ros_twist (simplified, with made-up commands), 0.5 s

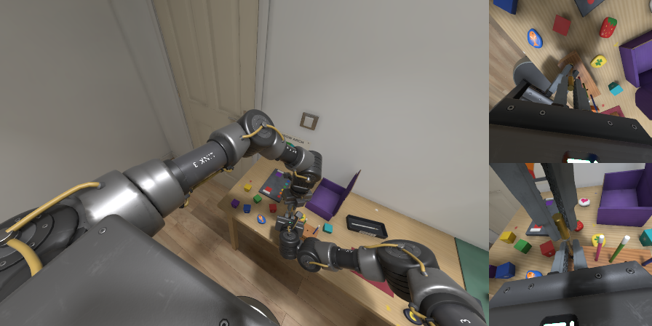R 561 28 107, 85 15 -50, 18 -98 0, 11. L 561 28 167, 0 0 -100, 60 -80 0, 12. Base. Camera 122 38 827, 63 33 -70, 47 -88 0

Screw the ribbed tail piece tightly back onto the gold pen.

right_twist: {linear: {x: 0.000, y: 0.000, z: 0.000}, angular: {x: 0.00, y: 0.00, z: 0.00}}
right_gripper: {position: 0.006}
left_twist: {linear: {x: 0.000, y: 0.000, z: 0.000}, angular: {x: 0.00, y: 0.00, z: 0.59}}
left_gripper: {position: 0.027}
cmd_vel: {linear: {x: 0.000, y: 0.000}, angular: {z: 0.000}}
